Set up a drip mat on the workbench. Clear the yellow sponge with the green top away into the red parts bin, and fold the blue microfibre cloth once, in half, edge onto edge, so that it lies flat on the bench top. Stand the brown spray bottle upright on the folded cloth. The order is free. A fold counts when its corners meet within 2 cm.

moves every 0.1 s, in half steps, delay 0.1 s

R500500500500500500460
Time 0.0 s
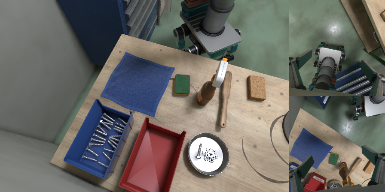C566 R532607381500600500591500541144e606578400 L654616418500600500409500459144e726563459

R477512481501486497460e481492491
R441532451501466495460e441490470
R421550424501444495460e420496459
R424560410501428497460e425514458
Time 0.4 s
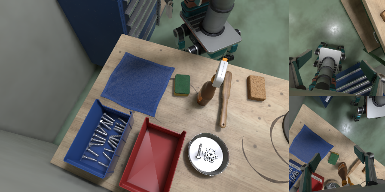C566 R527610377502600501586498551104e603577398 L654616418500600500409500459144e726563459

R445558409499420503460
R461556414497418506460
R469556416496418509464
R471558415496418509500
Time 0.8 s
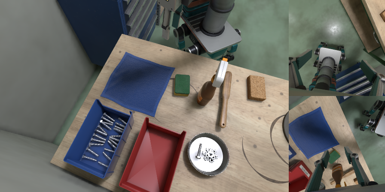C566 R517619362501600503555498583046e591580392 L654616418500600500409500459144e726563459

R472558417494418510500
R476558415494418510500
R477558416493418511500
R477560414492418514500e480554486
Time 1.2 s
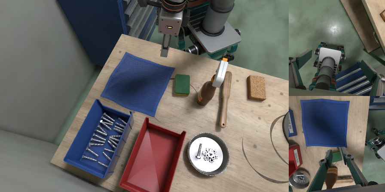C566 R513629348495600500511501599030e587586389 L654616418500600500409500459144e726563459

R475562413490418515500e481556488
R476562412490418515500e477554488
R478564411488418516500
R477564409488418516500
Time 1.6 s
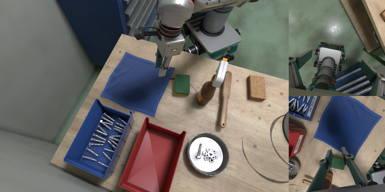C566 R508639334490599492464504593030e582594387 L654616418500600500409500459144e726563459

R479566408487420517500
R478566406485420518500
R480568407483420519500
R480568407482420520500
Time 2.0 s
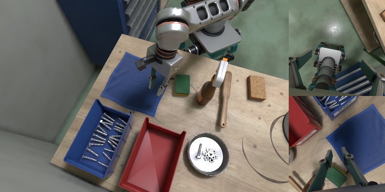C566 R504650318487597480426504567030e577601385 L654616418500600500409500459144e726563459

R484554426485436518500
R490532455
R498512480494484506500
hold
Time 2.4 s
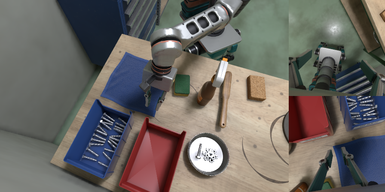C566 R502659307487594470408500539030e572607385 L654616418500600500409500459144e726563459

hold
hold
R498528501
R498552501
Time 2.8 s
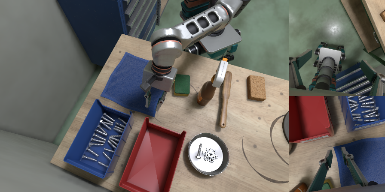C566 R502659307487594468407500538030e572607385 L654616418500600500409500459144e726563459

R499568503
R500564500
R501554502
R501542502
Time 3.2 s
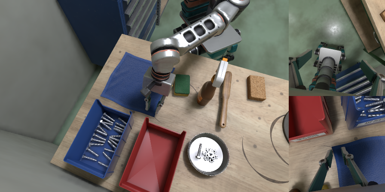C566 R502669307487594469407500538030e572612385 L654616418500600500409500459144e726563459

hold
R500514500
hold
hold
hold
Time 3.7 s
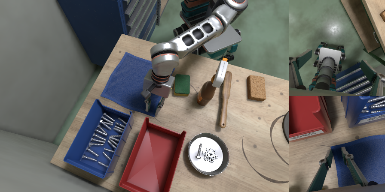C566 R502673307487594468408500538030e572616386 L654616418500600500409500459144e726563459

R500504500500500500490
R500504500500500500490
R500504500500500500490
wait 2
R502504499502500499490
R502504499501500497490
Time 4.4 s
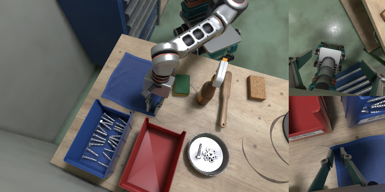C566 R502673307486594468408499538020e572616386 L654616418500600500409500459144e726563459

R502502499501498497491
R500502500499498498495
R502502499500500500495
hold
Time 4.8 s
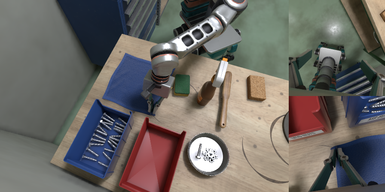C566 R502673307487594469407500537005e572616385 L654616418500600500409500459144e726563459

hold
hold
R500502500500500500490
hold
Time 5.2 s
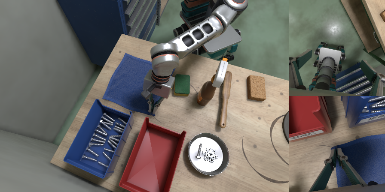C566 R502673307487594469407500538005e572616386 L654616418500600500409500459144e726563459

hold
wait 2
R477474504
R455448510
R435424515
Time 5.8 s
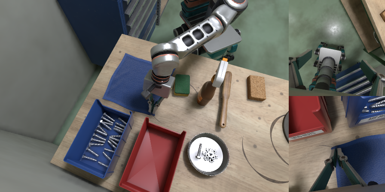C566 R502673308487594469407500538004e572615385 L654616418500600500409500459144e726563459

R431418517
R431418517
R433418516
R431418517
